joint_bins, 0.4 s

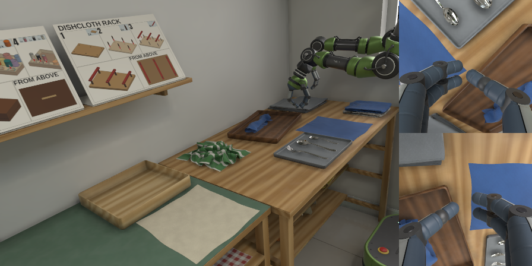R joints -13 25 71 -7 -62 -169, 654 -96 188, -10 -1 -100, -99 -6 10, 17, tips 0 -17 144, 12 17 146, -12 17 145. L joints -8 8 91 -26 -74 -127, 562 191 167, -2 -10 -100, 73 68 -8, 4, tips 0 10 142, 12 -12 144, -12 -11 144. Torso joints 804. Base. Camera -188 1542 635, 70 -63 -35, -70 -71 -12

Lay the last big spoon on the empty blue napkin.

135 111 143 130 135 125 38 128 126 129 128 129 129 128 130 129 134 103 139 109 125 176 34 128 132 130 128 126 129 128 125 129 128 128 128 128
